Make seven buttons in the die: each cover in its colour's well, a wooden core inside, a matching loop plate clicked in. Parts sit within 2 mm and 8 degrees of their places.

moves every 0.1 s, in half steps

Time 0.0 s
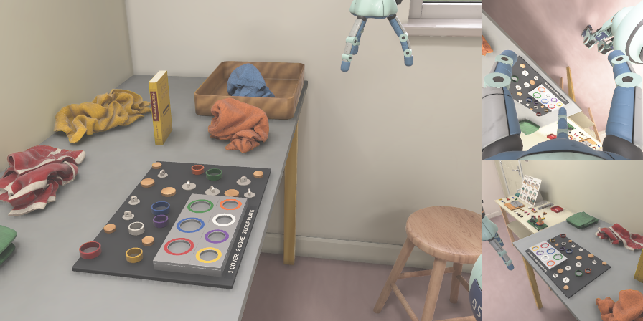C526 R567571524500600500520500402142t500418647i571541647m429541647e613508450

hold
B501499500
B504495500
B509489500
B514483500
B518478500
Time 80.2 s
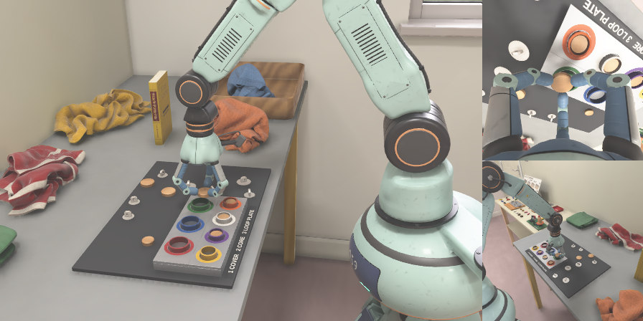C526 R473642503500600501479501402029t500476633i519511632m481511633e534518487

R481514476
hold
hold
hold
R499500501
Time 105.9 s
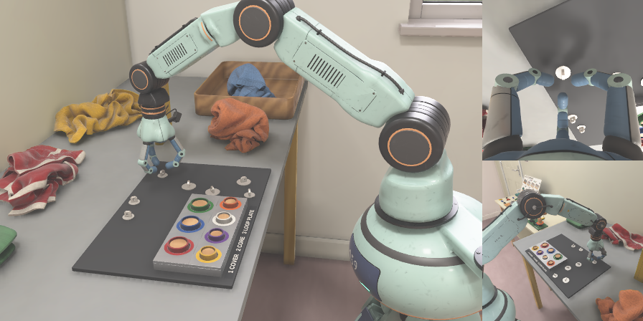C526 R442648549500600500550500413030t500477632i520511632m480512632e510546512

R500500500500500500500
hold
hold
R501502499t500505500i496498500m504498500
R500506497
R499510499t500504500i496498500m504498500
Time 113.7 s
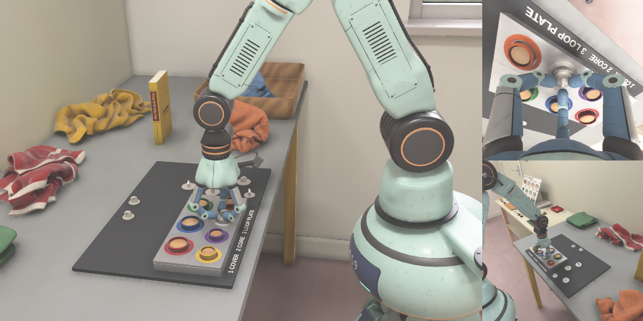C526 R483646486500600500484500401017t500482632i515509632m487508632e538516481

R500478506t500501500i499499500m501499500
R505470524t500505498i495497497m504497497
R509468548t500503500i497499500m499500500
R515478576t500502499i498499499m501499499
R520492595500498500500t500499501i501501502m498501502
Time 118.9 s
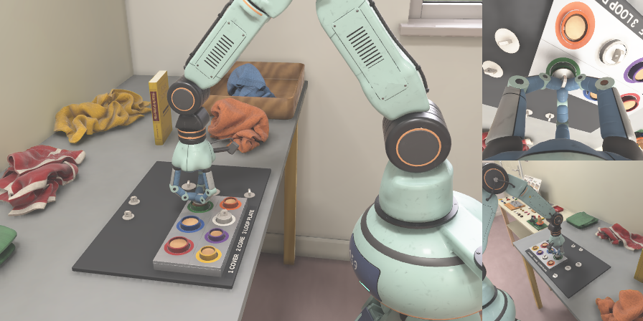C526 R470644501500600501477501403001t500490633i507507633m494503632e531520486

Ri488486486
hold
R500502500t500512491i486485484m512496491
R499506499t500513490i486485483
R497510497i486484483m513496491
R499512499
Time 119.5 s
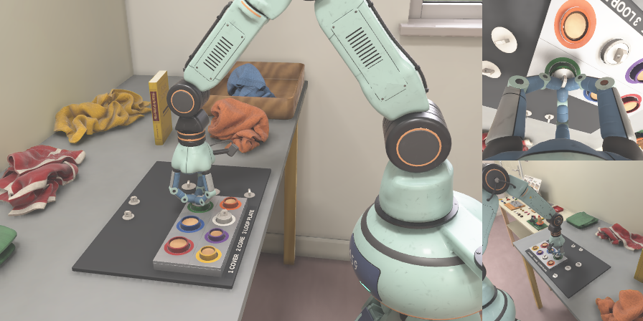C526 R469645501500600500477500403001t500490633i507506633m494503632e530521487

R500514500
R501518501
R500522500
R500526500t500512491i484488486m513493488
R500526500
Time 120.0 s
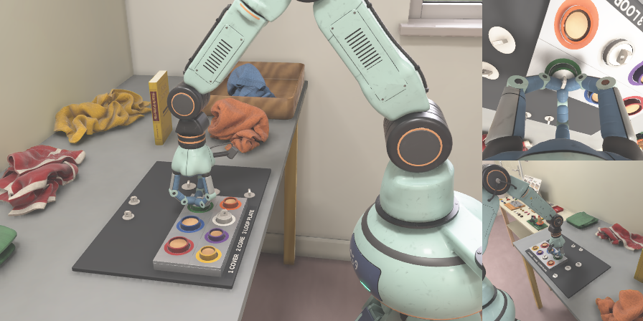C526 R469647501500600500477500403001t500490631i507507631m494503630e529522487

hold
R501516499
R503502500
R503494500
hold
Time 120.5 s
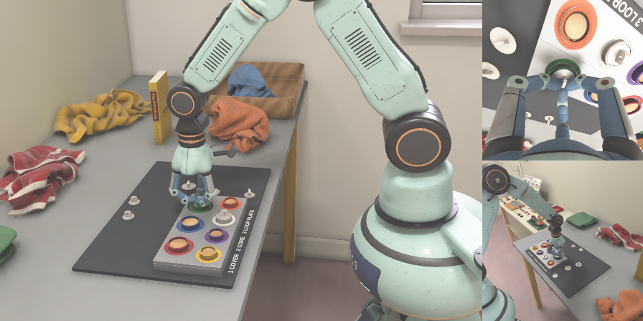C526 R470646501500600500477500403001t500490632i507507633m494503631e529521487

hold
hold
R500502500
R501504499
hold
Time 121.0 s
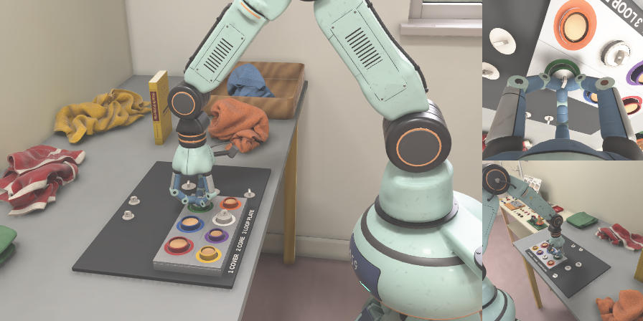C526 R470646501500600500477500403001t500490632i506506633m494502631e529521487

hold
hold
Rt500507496i492494494m507496495
Rt500501500i499500500m501500500
Rt500498500i502501500m498501500
Rt500495500i504502500m496502500
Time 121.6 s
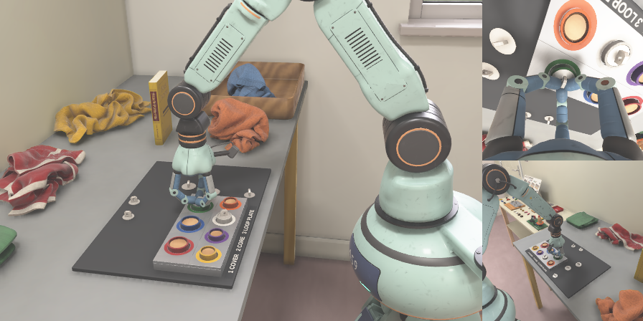C526 R470646501500600500477500403004t500489633i507507633m493503632e529521487

Rt500494500i507503500m494504500
Rt500494500i506502500m494505501
Ri506501500
Rt500497500i504499500
R499494501t500499500i501499500
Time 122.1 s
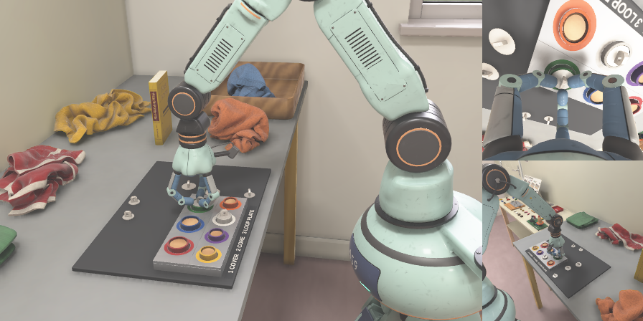C526 R470646501500600500477500403017t500482632i514509632m487507632e529521487

R499482501i501500500
R484476504500502500500t500503499i497499499m503499499
R459478513500504500500t500506498i494497497m506497497
R434484525500506500500t500501499i498499499m501499499
R413494532500506500500t500503499i496498498m503498498
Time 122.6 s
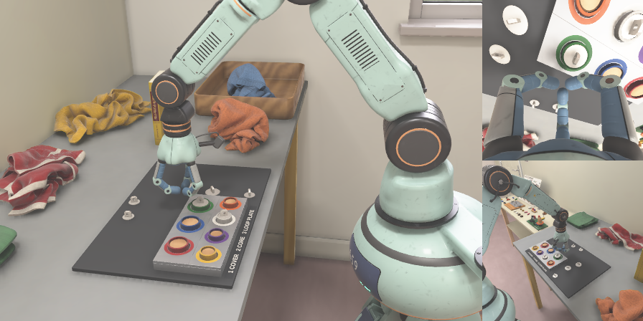C526 R459641505500600500473500404011t500485631i511507631m489506631e527523488

R401500535500506500500t500499502i502501502m497502502
R400502537500506500500
R403506537499506501500
R410514532500506503500
R427524526501506501500
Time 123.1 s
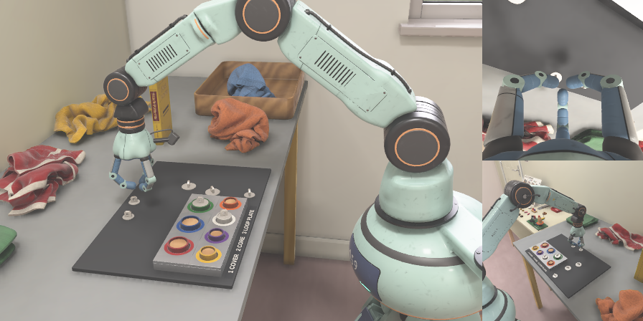C526 R434643514501600500468500405014t500485633i513507632m487508632e510539494

R451534516501506501500
R475532509
R492516503
hold
hold
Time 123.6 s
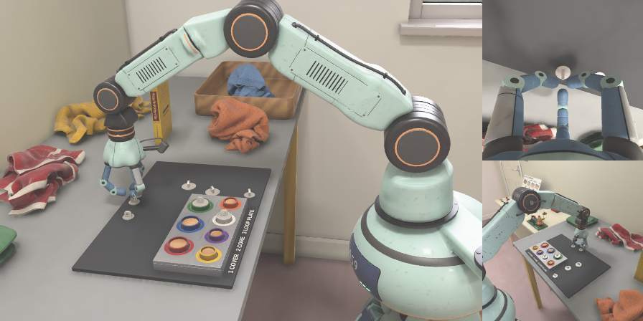C526 R429648516500600500466500406014t500485633i513507632m487508632e505548496

hold
hold
R500514500
R500526500
R500526500
R500518500
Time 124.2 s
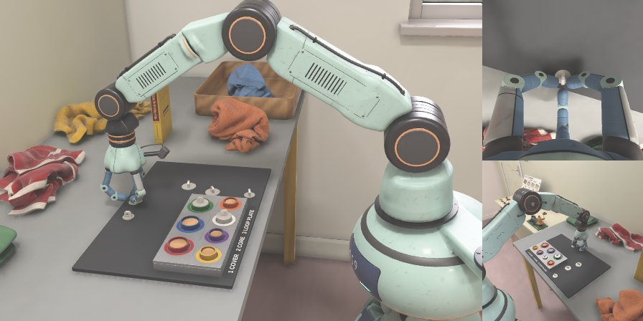C526 R429652516500600500466500406014t500485633i513507632m487508632e504549496

R501510499
hold
R500500500
hold
Rt500505500i496498500m504498500
hold
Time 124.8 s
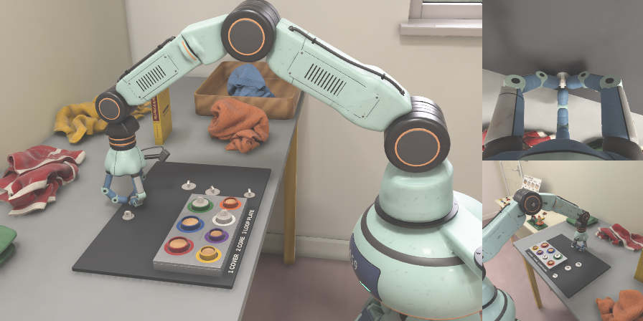C526 R429653516500600500466500406012t500486633i512507632m488507632e503550496

Rt500505500i496498500m504497500
Rt500505500i496497500m504497500
Rt500500499i500499500m504497500
Rt500499499i500500499m504498500
Rt500503498i497497497m502499498
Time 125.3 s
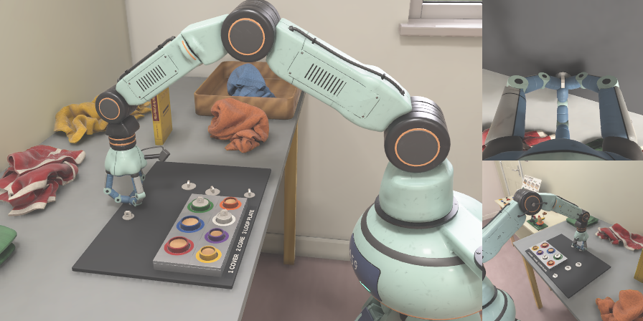C526 R429653516500600500466500406003t500489633i510506633m494503633e503550496

Rt500508496i492495494m505497495
R500498500t500509495i489494493m508496493
R500490500m507496494
R501482499500502500500i490492492
R511468491500512500500i491491492
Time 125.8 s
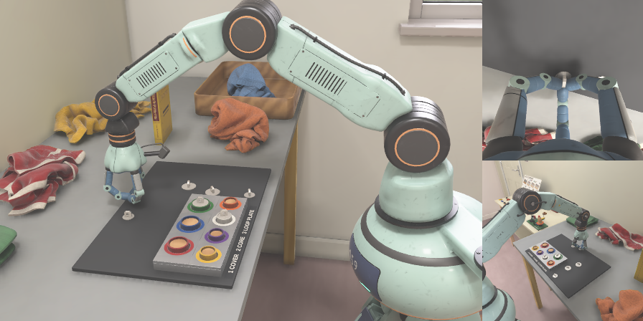C526 R429650516500600500464500407001t500491633i508507633m495503631e504549496

R524456481500522500500
R543460464500526500500
R562474448499526499500
R571486438499526499500t500508494i491489491
R573494440500524500500t500509494i490488490m508496494
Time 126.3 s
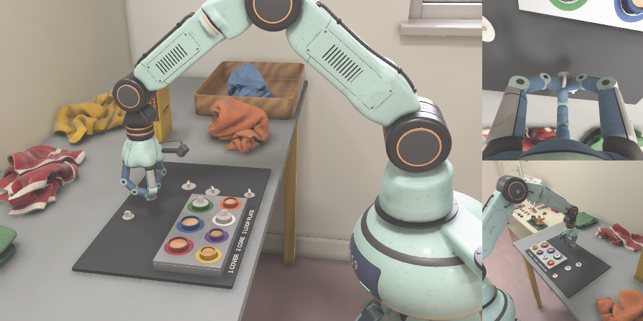C526 R444643503500600500443500418001t500491633i508507633m495503631e514534490

R574498438500524500500t500510493i489488489m509495493
R574500438499526499500t500511492i488487488m510495492
R574500438499526499500
R573500440499526499500i489487488
R573500440499526499500
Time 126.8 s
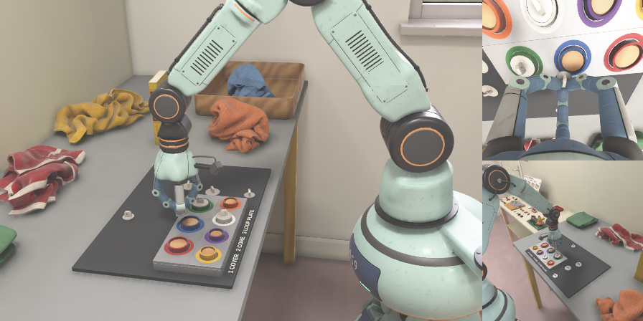C526 R461643488499600500427500432001t500491633i508507633m495503631e527523482

R573500440499526499500
R569500444499526499500
R560502450499524499500
R548504460499524499500
R534506471500524497500i489486487m509495492
